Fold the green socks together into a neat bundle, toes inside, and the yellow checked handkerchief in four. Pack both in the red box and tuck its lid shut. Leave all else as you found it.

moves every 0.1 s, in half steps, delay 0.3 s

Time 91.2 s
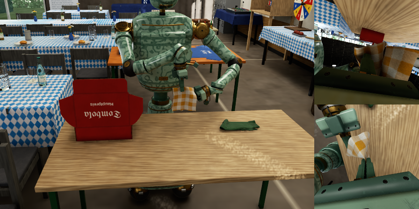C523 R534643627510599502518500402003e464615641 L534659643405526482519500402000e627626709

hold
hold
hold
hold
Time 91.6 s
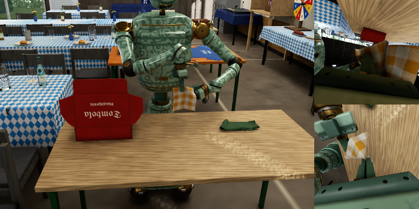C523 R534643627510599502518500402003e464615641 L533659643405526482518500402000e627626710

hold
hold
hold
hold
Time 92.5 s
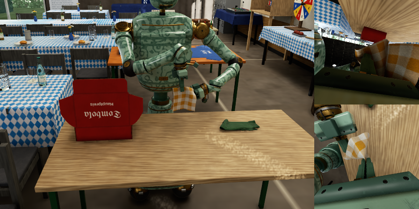C523 R534643627510599502518500402003e464615641 L532656645405526482519500402000e628625710

L489460511e512482495
L492474508e505490495
L497490503e502498499
Le501500498
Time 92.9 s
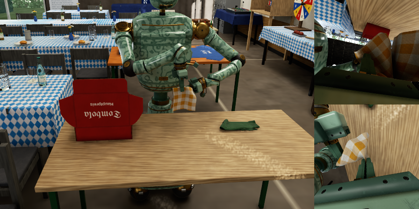C523 R534643627510599502518500402003e464615641 L530648648405526482519500402000e632620709

hold
hold
hold
hold
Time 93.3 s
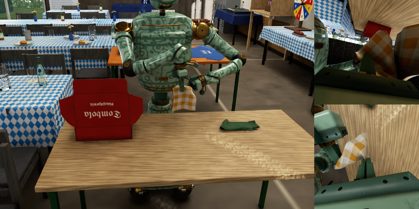C523 R534643627510599502518500402003e464615641 L529647649405526482518500402000e632620709

hold
L500520494
L498540485
L499550481
L500550477
L501546475
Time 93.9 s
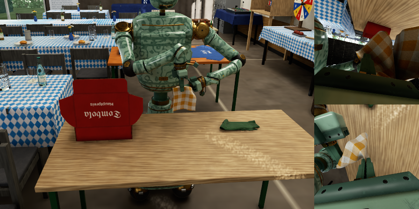C523 R534643627510599502518500402003e464615641 L529651647405526482518500402000e630622709

L502544471
L504544470
R500496500 L508544471
R499484502 L513544475
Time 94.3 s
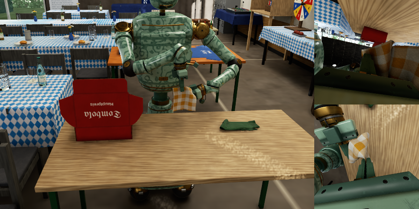C523 R534643627510599502518500402003e464615641 L529661642405525482518500402000e625629707

R499472502 L520544481
R500468500e493462479 L536532491
R500468500e492456477 L552516500
R500478500e494470486 L562504507
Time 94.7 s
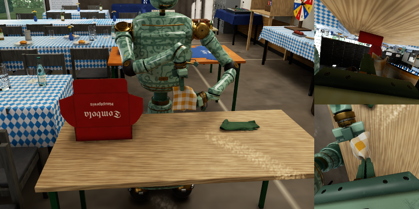C523 R534640627510599502518500402003e463612640 L532671636405526483518500402000e620633705

L566496510
L568486511
R499500502 L572478510
L573472512
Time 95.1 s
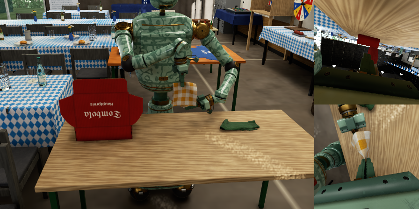C523 R534635627510599502518500402003e462606637 L544673637405526482518500402000e623630709

L567472512e522478525
L543482508e507492519
hold
hold
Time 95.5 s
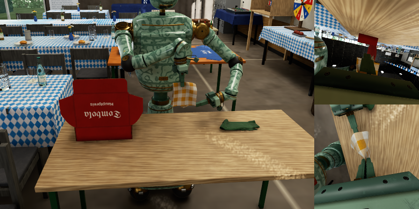C523 R534636627510599502518500402003e462606637 L559668639405526482519500402000e629624713

hold
hold
hold
hold
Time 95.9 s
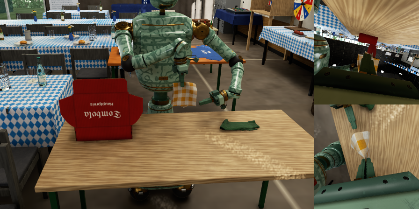C523 R534636627510599502518500402003e462606637 L561667640405526482518500402000e629624714

R500498500
hold
hold
R499498502
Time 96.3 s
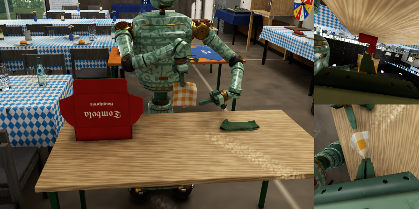C523 R534635627510599502518500402003e462606637 L561667640405526482518500402000e629624714

hold
hold
hold
hold
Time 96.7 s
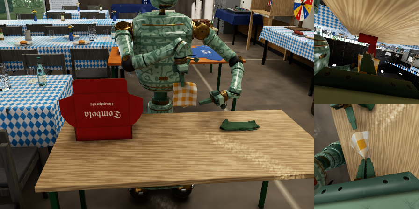C523 R534635627510599502518500402003e462606637 L561667640405526482518500402000e629624714

hold
hold
hold
R499502502502518499500 L525506492513486489540
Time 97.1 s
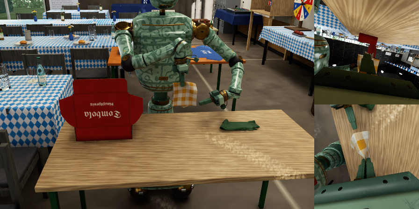C523 R534635627510599502518500402003e462606637 L561667640405526482518500402000e629624714

R499506502503540497500 L550512483527470478540
R500508500505550495500 L564516480534462474540
R502508501505550495500 L565518483534462474520
R500508500505550495500e489510501 L565516483535462472500
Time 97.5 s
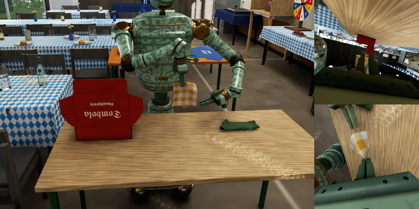C523 R534636627512599502504501400003e461606637 L566669638409535476528507404040e633620716

R499508502505548495500 L565516483535462472500
R499508502505548495500 L567516483535462472500
R499508502505550495500 L566516485534462474500
R500508500505550495500 L566514487534460474500
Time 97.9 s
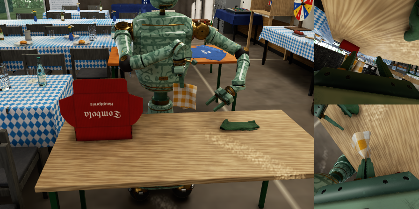C523 R534638627516599501465506407003e459607637 L581673634429561464559523422060e640608716

R500508500506550493500e489508503 L567514490536460475500
R500506500505550495500e491510504 L567514490537462473500
R500508500505550495500 L569516490537462473500
R500508500505548495500 L569514490535460472500
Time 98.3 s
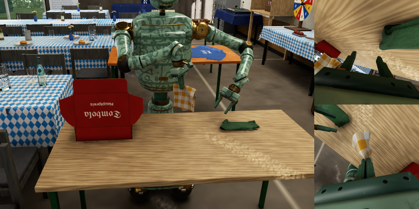C523 R535640627519598498438511423003e456608636 L593676631449579465579526445060e642600712

R498508499504548495500 L569512490535460472500
R498508499505550495500 L567510492535460472500
R498508499505550495500e495504503 L564510493535462472500
R500508500505550495500e497506503 L564512495536462475500
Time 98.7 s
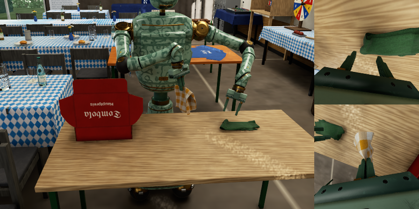C523 R535642627521598495415516450003e454608637 L608679629475594476595519475060e642600707

R499506502505546495500e496504501 L559510496534464476500
R498504501503530497500 L536506498521476483500
hold
L499500502
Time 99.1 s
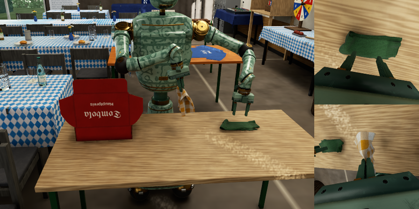C523 R534643627522597491404520483003e453609637 L622681627497600496600503505060e638604697

hold
hold
hold
hold
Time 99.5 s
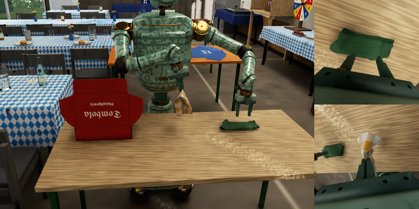C523 R534644627522597490403521488003e453609637 L623681627500600500600500509060e637604695

hold
hold
hold
hold
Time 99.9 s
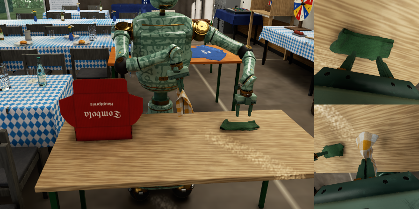C523 R534644627522597490403521488003e453609637 L623681627500600500600500509060e637604695

hold
hold
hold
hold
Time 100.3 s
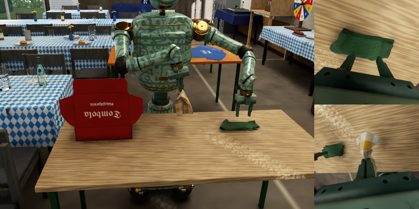C523 R534644627522597490403521488003e453609637 L623681627500600500600500509060e637604695

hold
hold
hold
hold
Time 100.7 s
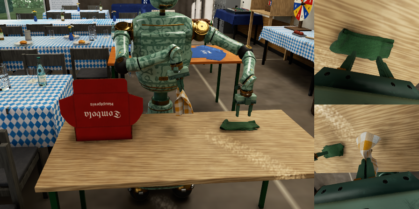C523 R534644627522597490403521488003e453609637 L623681627500600500600500509060e637604695

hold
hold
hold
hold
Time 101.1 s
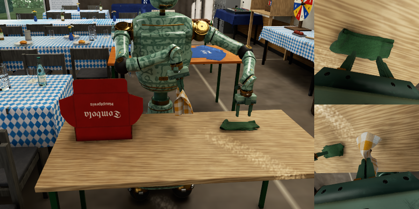C523 R534644627522597490403521488003e453609637 L623681627500600500600500509060e637604695

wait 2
L493526504500498500530
L488552507
L486564506500498500500
L488558505500498500500
L493546504500498500500
L497534503
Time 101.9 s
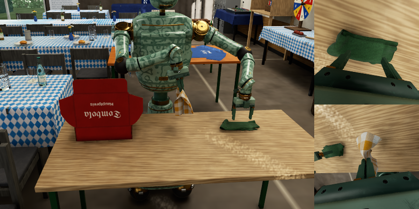C523 R534644627522597490403521488003e453609637 L622690628500600500599500510090e635608694

L500518500
hold
L499502502
hold
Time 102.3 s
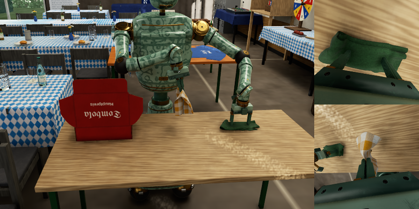C523 R534644627522597490403521488003e453609637 L621697628500600500599500511090e633612693

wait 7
L502502501500500500490
L502504501500500500490
L499504502501500498490
L499504502501500498490
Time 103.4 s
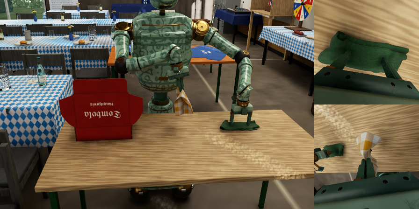C523 R534644627522597490403521488003e453609637 L621697628500600500599500511088e633612693

L501504502500500500490
L501504502500500500490
L501504502501500498490
L501504502502500499490
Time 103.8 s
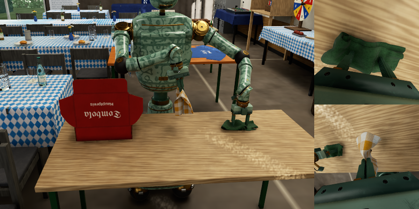C523 R534644627522597490403521488003e453609637 L620697628499600499599501511061e633612693

L501504502502500499490
L501504502500500500490
L501504502500500500490
L501504502501500498490
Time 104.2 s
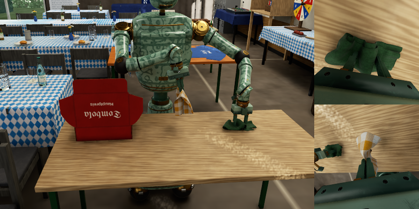C523 R534644627522597490403521488003e453609637 L620697628500600500599500511050e632612693

L501504502501500498490
L499504502500500500490
L501504502500500500490
L501504502501500498490
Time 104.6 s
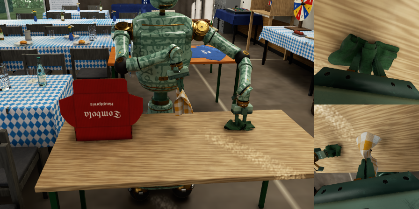C523 R534644627522597490403521488003e453609637 L620697628500600500599500511031e633612693

L501504502502500499490
L501506502502500501491
L501506502500500500491
L501504502500500500493
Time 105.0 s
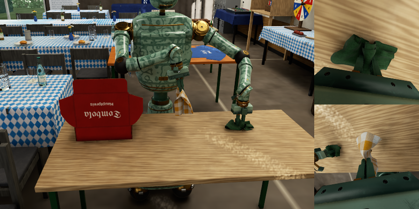C523 R534644627522597490403521488003e453609637 L620697628500600500599500511017e633612693

L501506502500500500493
L502506501500500500493
hold
hold
hold
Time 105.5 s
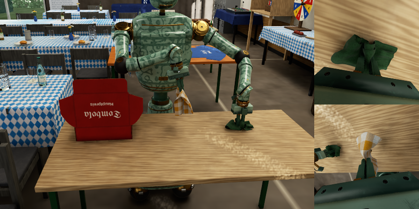C523 R534643627522597490403521488003e453609637 L621697628500600499599500511013e633612694

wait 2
L501472502
L499438502
L498418501
L489414501502502501500
L471416498
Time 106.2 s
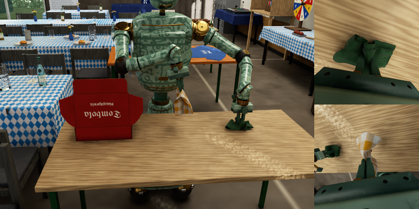C523 R534644627522597490403521488003e453609637 L621692628500600499599500511013e635609695

R500500500 L450420492
L426430490
L410440487
L404446488500502500500
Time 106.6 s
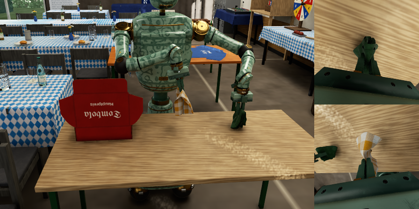C523 R534644627522597490403521488003e453609637 L613672627500600500599500511013e638603695

L410450489
L441468494
L478488498
hold
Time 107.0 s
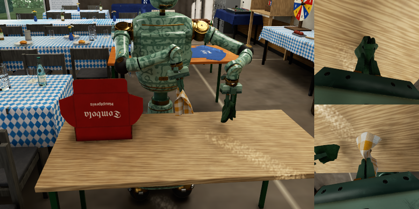C523 R534644627522597490403521488003e453609637 L596663625501600499599500510013e635602687

hold
hold
hold
hold
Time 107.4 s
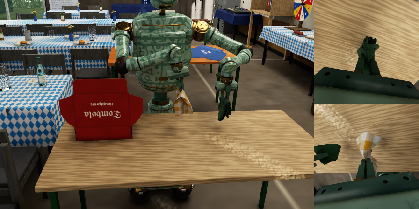C523 R534644627522597490403521488003e453609637 L594661625500600500600500510013e634602685

hold
L499498502500502500500
hold
hold
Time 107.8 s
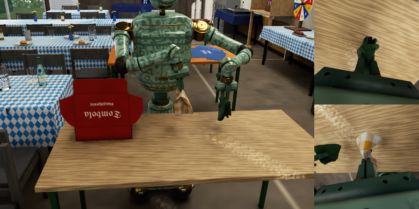C523 R534644627522597490403521488003e453609637 L594661625500600500599500510013e634602686

L500500500
hold
B500498500
B500492500
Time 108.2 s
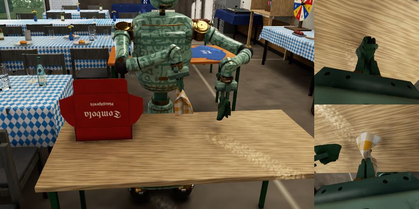C523 R534644627522597490403521488003e453609637 L594661625500600500600500509013e634602686

B499483500
B499474500
B499465499
B499456499
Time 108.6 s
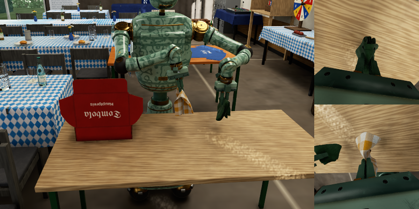C523 R532644627522597490403521488003e450609637 L591661625500600500600500509013e631602685

B498449499
B498443499
B498439499
B498437499
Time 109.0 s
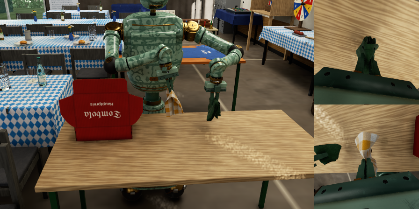C523 R514644625522597490403521488003e432609636 L573661623500600500600500509013e613602684

B498436499
B498435499
B498437499
B498440499
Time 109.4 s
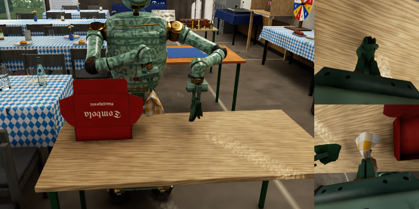C523 R487644624522597490403521488003e406609634 L547661621500600500600500509013e587602682

B499445499
B499452499
B499459499
B499467499
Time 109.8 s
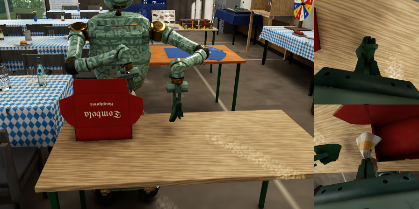C523 R461644622522597490403521489003e381609633 L521661620500600500600500508013e562602680

B499476500
B499485500
hold
hold
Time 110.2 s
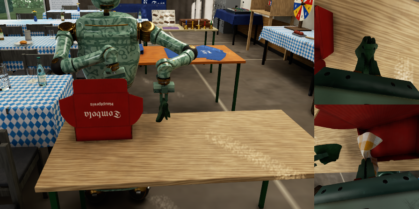C523 R447644621522597490403521489003e366609632 L506661618500600500600500508013e547602679

hold
hold
hold
hold
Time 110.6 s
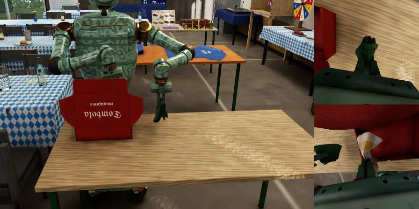C523 R446644621522597490403521489003e365609632 L505661619500600500600500508013e546602679

hold
hold
hold
hold
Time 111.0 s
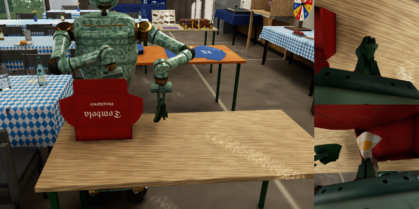C523 R446644621522597490403521489003e365609632 L505661619500600500600500508013e546602679

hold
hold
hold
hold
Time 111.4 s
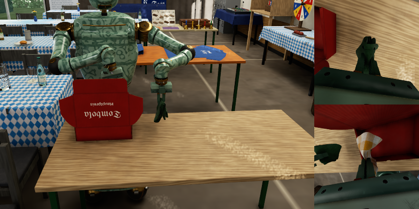C523 R446644621522597490403521489003e365609632 L505661619500600500600500508013e546602679

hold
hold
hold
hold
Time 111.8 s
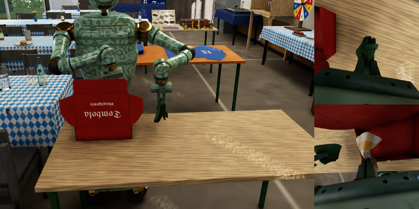C523 R446644621522597490403521489003e365609632 L505661619500600500600500508013e546602679

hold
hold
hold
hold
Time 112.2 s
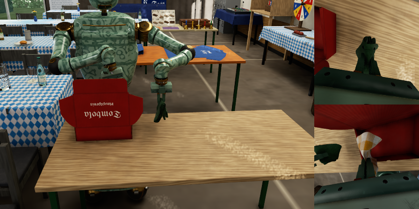C523 R446644621522597490403521489003e365609632 L505661619500600500600500508013e546602679

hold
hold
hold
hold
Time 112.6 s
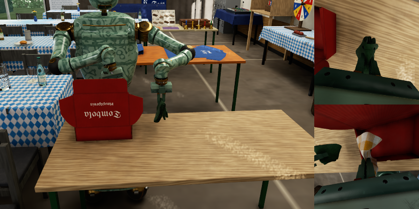C523 R446644621522597490403521489003e365609632 L505661619500600500600500508013e546602679

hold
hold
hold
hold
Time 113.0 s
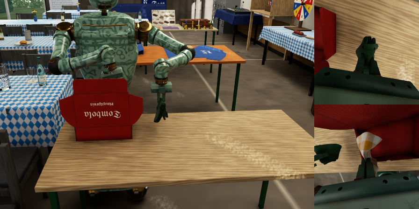C523 R446644621522597490403521489003e365609632 L505661619500600500600500508013e546602679

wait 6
R497536497500500494500
R494574492501500488500
R492594492502500484500
R490592491500500484500
